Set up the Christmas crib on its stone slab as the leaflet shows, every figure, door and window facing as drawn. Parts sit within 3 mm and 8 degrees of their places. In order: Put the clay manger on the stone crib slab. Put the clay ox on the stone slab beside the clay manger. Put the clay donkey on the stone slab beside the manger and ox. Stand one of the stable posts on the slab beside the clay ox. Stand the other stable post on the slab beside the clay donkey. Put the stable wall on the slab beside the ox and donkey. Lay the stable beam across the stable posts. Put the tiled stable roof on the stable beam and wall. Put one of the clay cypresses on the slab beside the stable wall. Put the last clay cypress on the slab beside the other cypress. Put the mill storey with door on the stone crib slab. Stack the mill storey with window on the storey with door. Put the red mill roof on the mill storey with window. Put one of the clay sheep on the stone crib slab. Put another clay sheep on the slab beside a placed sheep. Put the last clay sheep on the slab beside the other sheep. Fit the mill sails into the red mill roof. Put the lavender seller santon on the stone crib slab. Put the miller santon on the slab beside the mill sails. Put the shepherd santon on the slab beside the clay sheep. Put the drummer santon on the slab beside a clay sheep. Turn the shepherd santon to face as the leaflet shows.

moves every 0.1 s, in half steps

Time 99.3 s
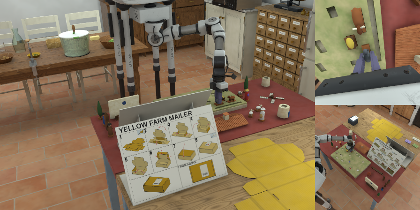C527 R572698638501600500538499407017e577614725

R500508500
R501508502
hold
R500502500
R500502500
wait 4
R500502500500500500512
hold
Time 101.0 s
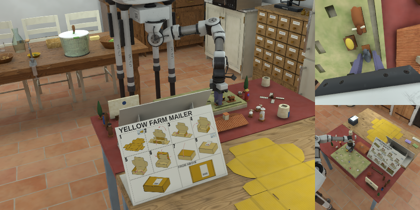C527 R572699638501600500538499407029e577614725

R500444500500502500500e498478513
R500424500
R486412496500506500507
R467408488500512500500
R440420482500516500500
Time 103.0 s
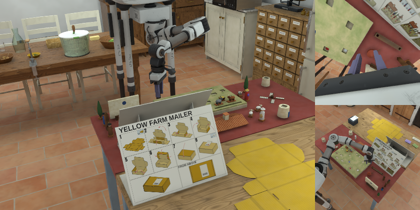C527 R489671614501600500461500408036e550602680

R395504470498528501500
R395504470500528500500
R395504470500528500500
R395504470500526500500
R394504468498526501500
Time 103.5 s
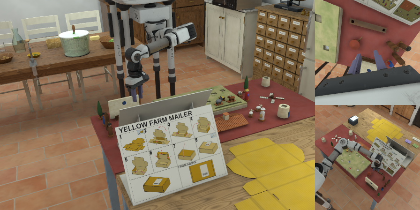C527 R462672606501600501439501421036e530606664

R394504468498524501500
R395506470498522501500
R395504470500520500500
R401508472500518500500
R411514473498514501500
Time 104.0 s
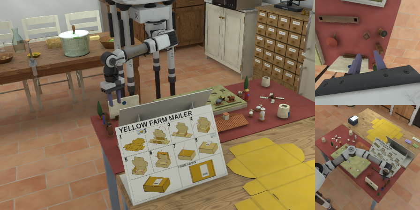C527 R434674598500600501424501435036e504611654

R432522480498510501500
R459532488
R483532493
hold
hold
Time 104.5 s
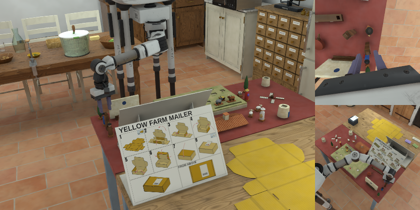C527 R424680595500600500421500438036e494616652

R500498500
hold
hold
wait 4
R499526503500502500500
R497552504
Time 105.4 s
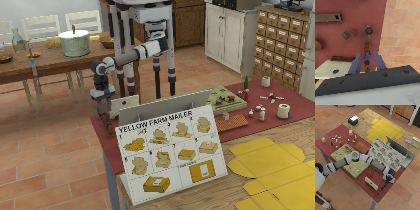C527 R424683596500600500421500439036e494616652

R499564503
R500556500
R500542500
R498530501
R500518500
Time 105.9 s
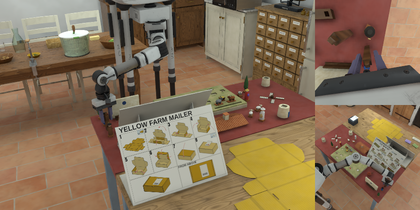C527 R424695596500600500421500439036e494623651

hold
hold
R500498500498500501464
hold
hold
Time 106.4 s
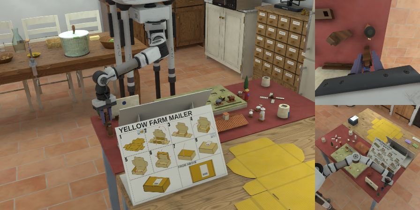C527 R424695596500600499421499439019e494623651

hold
hold
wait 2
R500494500
R500486500
R500476500
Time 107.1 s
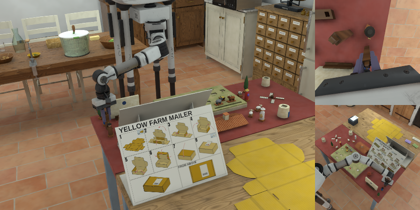C527 R424693596499600499421499439017e494622651

R500474500
R500482500
hold
hold
R500500500
R503496501
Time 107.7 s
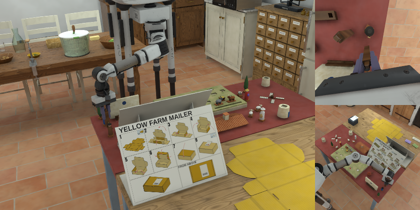C527 R424690596500600499421499439017e494620651

R510484506
R521470514500498500500
R543468529500494500500
R566474542502488499500
R582482551502486499500
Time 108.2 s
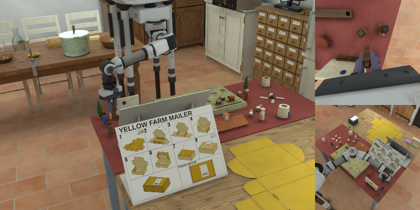C527 R434684602500600499425499434017e506615653

R589484556502484499500
R593486559500480500500e603478540
R593486559501478502500
R595486558503478501500
R595484558502476499500
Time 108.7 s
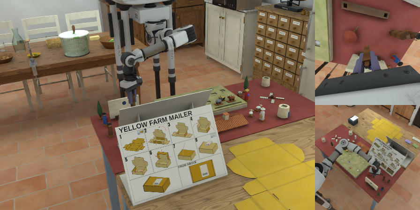C527 R459680617500600499438499422017e532608664

R593484559502474499500
R593484559502474499500
R593486559502474499500
R593486559502472499500
R595486558502472499500e571488586
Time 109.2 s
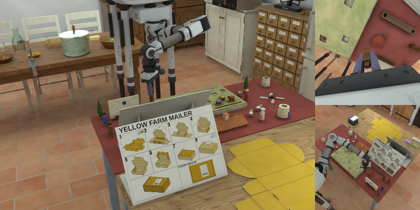C527 R483676633501600499459499409017e553601683

R596486555500472500500e572516588
R596488553500472500500e568522593
R596488553502470499500
R597486550502470499500
R599486549500472500500
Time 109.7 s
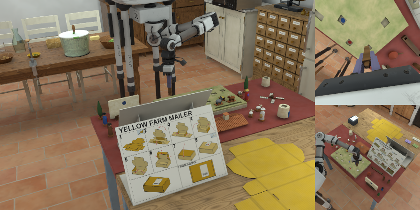C527 R509673646501600499484499401017e569602709

R600488546500472500500
R601490544502472499500
R602492538502472499500e519506594
R604492537500474500500e513508591
R607494534500476500500e506506583
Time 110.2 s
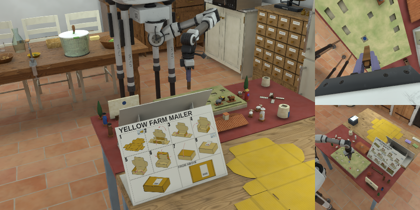C527 R536670657501600499508499400017e575602736

R606494529500476500500
R607496522500476500500
R609498516501478497500
R609500509501480497500
R611502504499482498500
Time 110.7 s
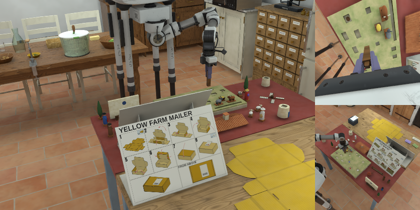C527 R564670661501600500528500404017e575603750

R610506502500482500500
R610512502500484500500
R603528501
R591542501501496497500
R564552502e510538493
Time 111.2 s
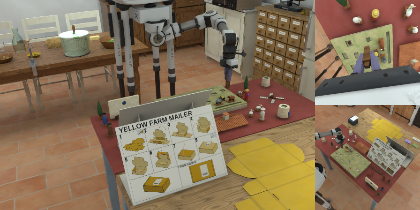C527 R591676662501600500537500407017e577608751

R538556500
R515552499
R504540498
R499522498
hold
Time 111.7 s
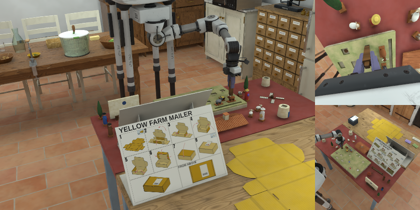C527 R594686662501600500537500407017e578615750

hold
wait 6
R500506500
R500510500
R500512500498498501500
R500510500
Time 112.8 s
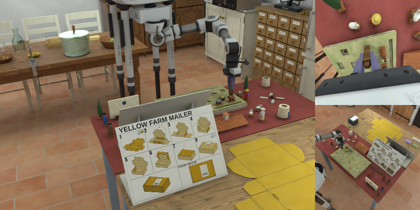C527 R594688662501600500537499407017e578616750

R500508500500500500500
R500508500
R500508500
R500508500
hold
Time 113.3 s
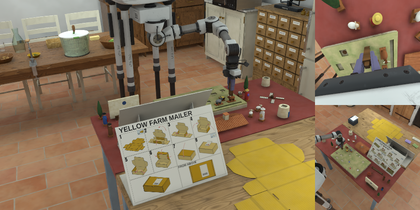C527 R594690662501600500537499407017e578617750

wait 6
R500504500500500500511
hold
hold
hold
hold
hold
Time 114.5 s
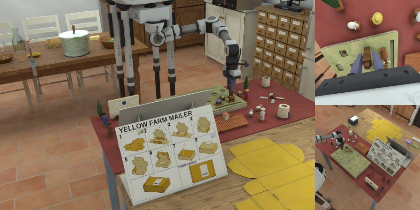C527 R594690662501600500537499407028e578617750

R500488500
R500466500
R500442500
R500420500
R490410494500502500508
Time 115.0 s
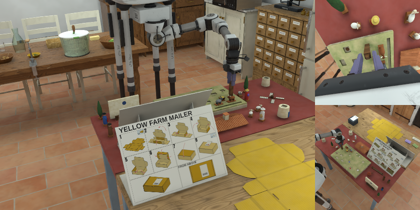C527 R594679662501600500537499407028e577612750

R472406486501504502500
R447420474501506502500
R423444462500510500500
R407470454500514500500
R402488453500514500500
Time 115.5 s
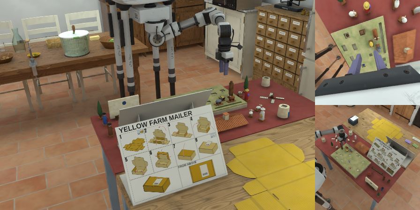C527 R578662654501600500530499405036e575602745

R401500451501516502500
R399506452501516502500e499502444
R399508452500518500500e499506439
R402510453498520501500e495504437
R401510451498520501500e490500431
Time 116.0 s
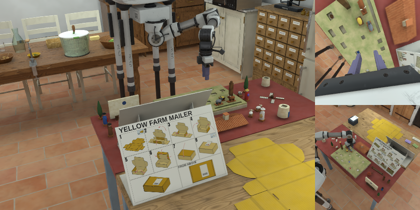C527 R552663642501600500515500401036e574601729

R399510452500520500500e487504425
R399510452500520500500e482502421
R400510454501520502500
R400510454499522503500
R399508452498522501500
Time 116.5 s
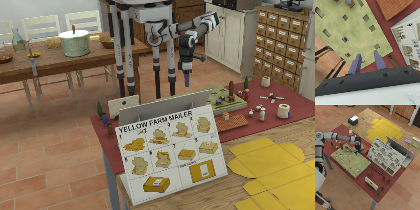C527 R526666630500600500496500400036e569602709

R401510451500522500500
R402510453500520500500
R400510454500520500500
R399510452498520501500
R399510452498520501500
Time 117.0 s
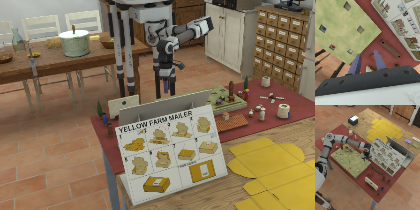C527 R499668617500600500477500403036e556603687

R402510453500518500500
R401510451500518500500
R401510451498516501500e426522431
R400512454498516501500
R400512454498514501500
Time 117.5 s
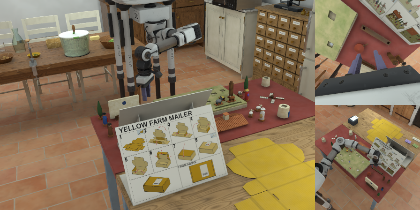C527 R473671605500600500462500407036e537608668

R399510452499512498500
R401512451499510498500
R405514454498506501500
R414516458498502501500
R436524469
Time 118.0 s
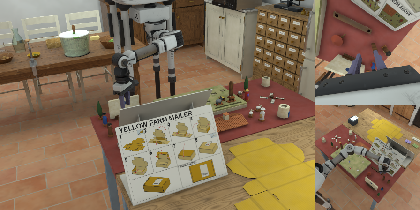C527 R448674593500600500456500410036e512612655

R462534480
R484532491
hold
hold
hold
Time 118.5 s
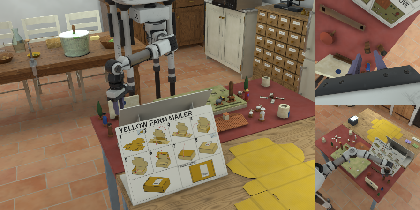C527 R442680590500600500456500410036e507616653

hold
hold
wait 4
R499528498
R499554498
R499564498
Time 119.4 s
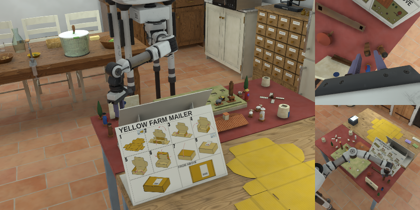C527 R442685590500600499456500410036e506618653

R500554500
R501542502
R500532500
R500518500
hold
